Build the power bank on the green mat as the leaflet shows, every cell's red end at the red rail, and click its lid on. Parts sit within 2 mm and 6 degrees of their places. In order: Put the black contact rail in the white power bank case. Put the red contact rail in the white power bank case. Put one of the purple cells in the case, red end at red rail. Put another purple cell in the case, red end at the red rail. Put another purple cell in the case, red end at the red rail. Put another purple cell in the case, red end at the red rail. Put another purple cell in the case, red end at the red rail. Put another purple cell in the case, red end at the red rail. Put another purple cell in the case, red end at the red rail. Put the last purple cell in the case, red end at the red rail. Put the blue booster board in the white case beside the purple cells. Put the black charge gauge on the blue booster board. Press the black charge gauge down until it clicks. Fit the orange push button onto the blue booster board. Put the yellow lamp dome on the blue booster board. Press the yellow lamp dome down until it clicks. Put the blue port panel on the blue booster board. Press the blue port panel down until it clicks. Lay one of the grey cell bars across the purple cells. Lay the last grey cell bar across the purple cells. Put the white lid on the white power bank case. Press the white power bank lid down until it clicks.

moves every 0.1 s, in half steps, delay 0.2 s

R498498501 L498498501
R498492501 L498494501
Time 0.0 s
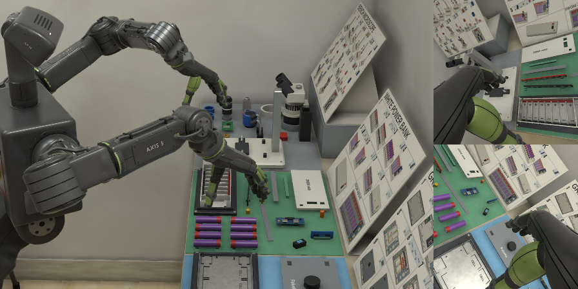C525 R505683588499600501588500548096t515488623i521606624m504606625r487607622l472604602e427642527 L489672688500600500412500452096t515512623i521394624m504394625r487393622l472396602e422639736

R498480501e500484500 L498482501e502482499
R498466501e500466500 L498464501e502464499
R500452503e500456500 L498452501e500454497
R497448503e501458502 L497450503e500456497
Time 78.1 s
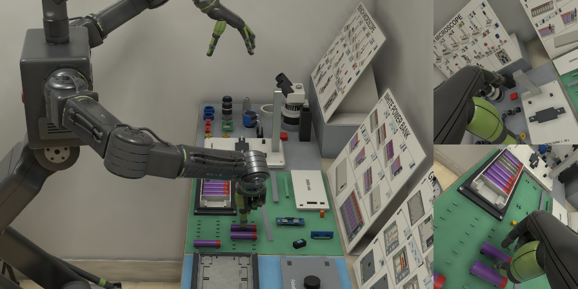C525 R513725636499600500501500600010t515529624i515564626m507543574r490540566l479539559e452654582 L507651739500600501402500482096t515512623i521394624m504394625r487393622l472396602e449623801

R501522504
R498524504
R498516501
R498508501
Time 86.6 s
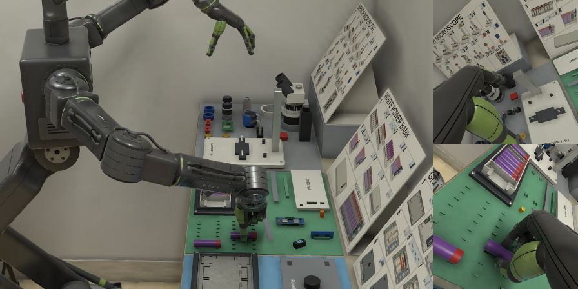C525 R514731628500600500501500600007t515531624i516563625m506544574r490540566l478539560e451656582 L507651739500600501402500482096t515512623i521394624m504394625r487393622l472396602e449623801

Rt500502500i500499500
Rt501508498i501496498m500500499r500500499l501500499
Rt501512497i501492497m500500497r500500497l501500497
Rt501512497i502490497
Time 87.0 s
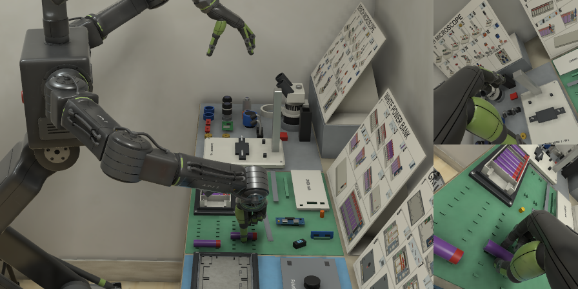C525 R514731628500600500501500600007t515530624i515562626m506544574r490540566l478539559e451656582 L507651739500600501402500482096t515512623i521394624m504394625r487393622l472396602e449623801

Rm500500497r500500497l501500497
Rm500500497r500500497l501500498
Ri501490497m500500497l500500498
Rm500500497r500500497l500500498
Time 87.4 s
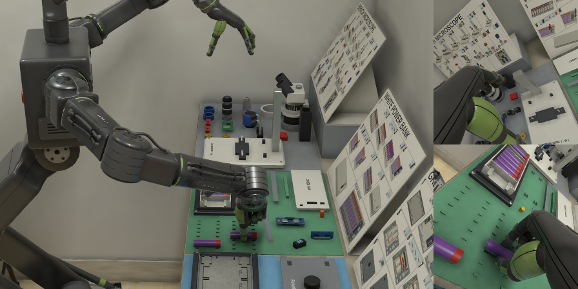C525 R514731628500600500501500600005t516533624i516561625m506544571r490540562l479539556e451656582 L507651739500600501402500482096t515512623i521394624m504394625r487393622l472396602e449623801

R498494501
R498480501m500500497r500501497l500501498
R497462505
R494446518499500498500m500500497l500501498
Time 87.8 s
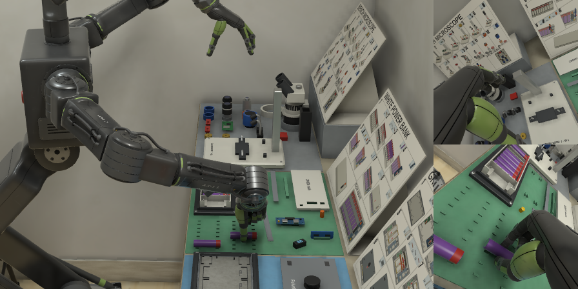C525 R513731628499600500501500600005t515533624i516561625m507544568r490540559l479539554e451656582 L507651739500600501402500482096t515512623i521394624m504394625r487393622l472396602e449623801

R490438538496500498500m500500497r500501498e493476495
R482448568492502497500e503476500
R476464598490502495500e516480510 Le500498497
R472482614488500495500m500501499r499502499l500501499
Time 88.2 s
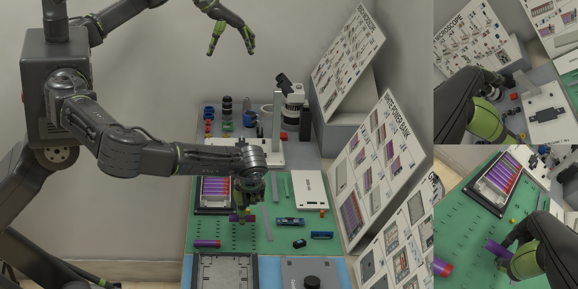C525 R512719633501600498502502600005t515533624i516561625m507544564r490541557l479541552e449653580 L507650739500600501402500482096t515512623i521394624m504394625r487393622l472396602e449623801

R473490619486500493500
R471496620486502493500
R471496620488502495500e565474557
R470496618488502495500
